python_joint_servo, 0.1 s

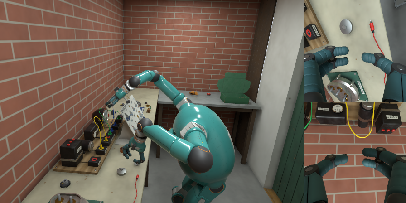R joints 148 49 -92 96 82 -73 -14, 594 -2 328, 74 7 -67, -11 99 -1, 26, tips 0 -22 130, 12 21 131, -12 21 131. L joints 151 119 -114 137 -78 74 -158, 381 310 145, 30 -19 -93, -85 39 -35, 23, tips 0 20 130, 12 -20 130, -12 -20 130. Torso joints 416. Base. Camera 232 1186 752, 6 -95 -31, -100 -7 4
right.servo_j([2.589, 0.861, -1.604, 1.675, 1.423, -1.279, -0.253])
right.gripper.move(0.026)
right.move_thumb(0.000, -0.022, 0.130)
right.move_index(0.012, 0.021, 0.131)
right.move_middle(-0.012, 0.021, 0.131)
left.servo_j([2.631, 2.068, -1.983, 2.391, -1.354, 1.289, -2.757])
left.gripper.move(0.023)
left.move_thumb(0.000, 0.020, 0.130)
left.move_index(0.012, -0.020, 0.130)
left.move_middle(-0.012, -0.020, 0.130)
torso.move(0.416)
base.move(0.000, 0.000, 0.000)

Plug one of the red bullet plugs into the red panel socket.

right.gripper.move(0.025)
right.move_index(0.012, 0.020, 0.131)
right.move_middle(-0.012, 0.022, 0.130)
left.servo_j([2.578, 2.161, -2.030, 2.393, -1.305, 1.211, -2.774])
